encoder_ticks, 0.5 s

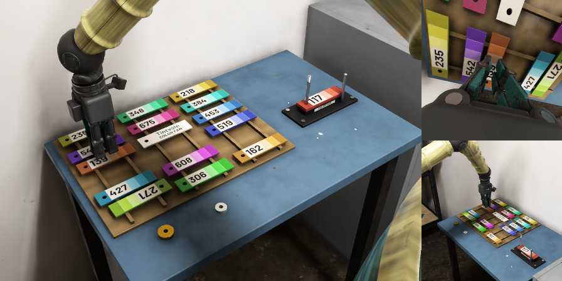R joints 114 16 24 80 -42 -46 130, 872 -200 836, -1 0 -100, -98 21 1, 12. Torso joints 661. Base. Camera 133 187 1500, 55 -53 -64, -71 -70 -3
3346,2231,2326,2953,1574,1526,3529,12,661,0,0,2048

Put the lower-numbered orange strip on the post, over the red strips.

3333,2227,2320,2948,1575,1539,3527,12,661,0,0,2048
